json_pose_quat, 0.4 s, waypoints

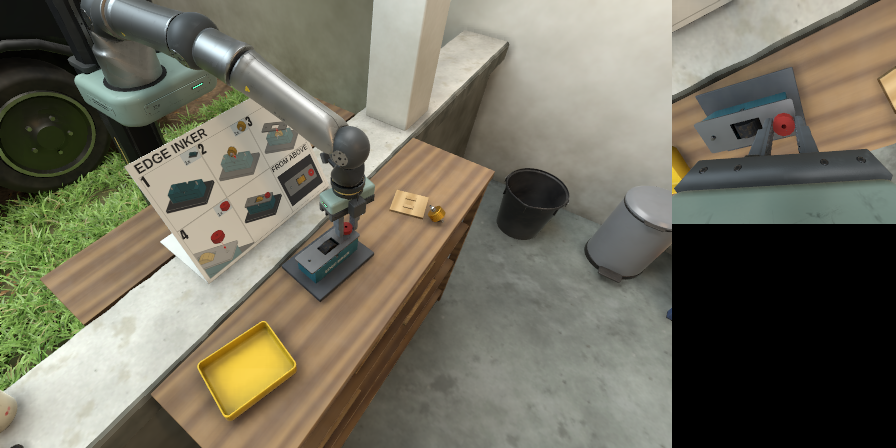R 762 2 81, 0 0 -100, 32 95 0, 29. Base. Camera 1079 -460 732, -40 53 -75, 80 60 0
{"arm": {"position": [0.762, 0.002, 0.081], "rotation": [0.002, 0.160, 0.987, -0.001], "gripper": 0.029}, "base": [0.000, 0.000, 0.000]}

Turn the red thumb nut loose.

{"arm": {"position": [0.761, 0.004, 0.082], "rotation": [0.000, 0.162, 0.987, 0.001], "gripper": 0.044}}
